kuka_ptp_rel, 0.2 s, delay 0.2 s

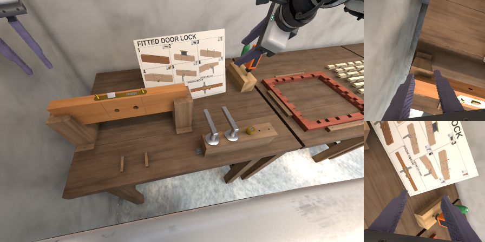R joints 111 65 -96 111 -105 70 -13, 572 -295 286, 64 5 -77, 69 -47 55, 66. L joints 123 34 -122 56 119 -95 43, 571 337 298, 0 0 -100, 46 -89 0, 38. Torso joints 359. Base. Head -10 53. Camera 143 -12 519, 59 -10 -80, -17 -99 0

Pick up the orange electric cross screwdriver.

R: PTP_REL {A1 -2.08, A2 2.29, A3 0.41, A4 -2.43, A5 -0.25, A6 -3.46, A7 4.25}
